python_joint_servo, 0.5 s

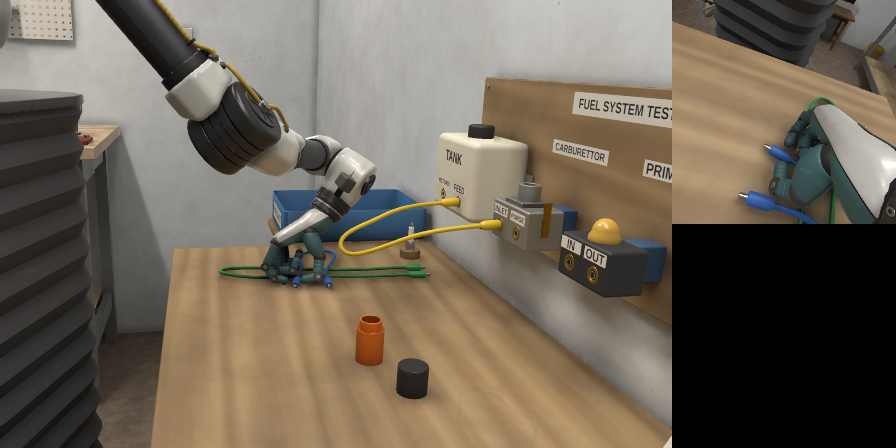R joints 6 38 71 66 -109 -104, 245 -438 -4, -30 -9 -95, -19 98 -4, 10, tips 17 29 106, 18 65 107, 6 43 74, -10 40 66, -22 39 59. Torso joints 445. Base. Camera -737 -632 368, 96 12 -25, 14 -99 3
arm.servo_j([0.105, 0.664, 1.234, 1.144, -1.894, -1.814])
arm.gripper.move(0.010)
arm.move_thumb(0.017, 0.029, 0.106)
arm.move_index(0.018, 0.065, 0.107)
arm.move_middle(0.006, 0.043, 0.074)
arm.move_ring(-0.010, 0.040, 0.066)
arm.move_little(-0.022, 0.039, 0.059)
torso.move(0.445)
base.move(0.000, 0.000, 0.000)

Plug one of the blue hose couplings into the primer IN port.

arm.servo_j([0.098, 0.669, 1.245, 1.149, -1.892, -1.807])
arm.gripper.move(0.000)
arm.move_thumb(0.017, 0.035, 0.107)
arm.move_index(0.018, 0.056, 0.108)
arm.move_middle(0.006, 0.043, 0.073)
